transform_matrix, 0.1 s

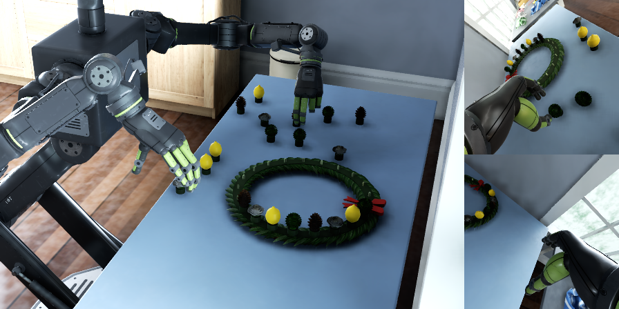R 382 -411 1076, 0 0 -100, 100 0 0, 96, tips 15 -12 123, 21 106 124, 4 106 125, -13 107 122, -28 104 102. L 483 305 875, 1 -1 -100, -16 99 -1, 42, tips 15 -18 124, 24 -75 125, 7 -75 125, -10 -40 66, -22 -39 59. Base. Camera 847 -1455 1775, -26 83 -50, 95 31 2
right matrix: 0.000 1.000 -0.003 0.382 1.000 0.000 0.000 -0.411 0.000 -0.003 -1.000 1.076; gripper: 0.096; thumb: 0.015 -0.012 0.123; index: 0.021 0.106 0.124; middle: 0.004 0.106 0.125; ring: -0.013 0.107 0.122; little: -0.028 0.104 0.102
left matrix: -0.988 -0.155 0.007 0.483 -0.155 0.988 -0.007 0.305 -0.005 -0.008 -1.000 0.875; gripper: 0.042; thumb: 0.015 -0.018 0.124; index: 0.024 -0.075 0.125; middle: 0.007 -0.075 0.125; ring: -0.010 -0.040 0.066; little: -0.022 -0.039 0.059
base: 0.000 0.000 0.000

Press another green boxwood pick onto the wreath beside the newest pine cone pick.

right matrix: 0.000 1.000 -0.002 0.382 1.000 0.000 -0.001 -0.411 -0.001 -0.002 -1.000 1.076
left matrix: -0.988 -0.156 0.006 0.482 -0.156 0.988 -0.008 0.306 -0.005 -0.009 -1.000 0.871; thumb: 0.014 -0.017 0.124; little: -0.021 -0.039 0.059
